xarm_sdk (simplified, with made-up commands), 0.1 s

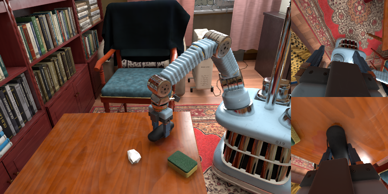R 566 -347 38, -3 -2 -100, -17 -99 3, 52. L 425 203 363, 0 0 -100, 0 -100 0, 94. Camera 1191 61 613, -70 -54 -47, -58 81 -7
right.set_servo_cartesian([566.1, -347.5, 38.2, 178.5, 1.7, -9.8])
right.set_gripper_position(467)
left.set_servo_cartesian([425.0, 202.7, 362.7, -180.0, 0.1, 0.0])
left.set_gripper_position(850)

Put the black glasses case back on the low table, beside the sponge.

right.set_servo_cartesian([590.6, -331.5, 21.6, 179.7, 0.2, -9.8])
right.set_gripper_position(413)
left.set_servo_cartesian([424.9, 202.6, 362.7, -180.0, 0.1, 0.0])
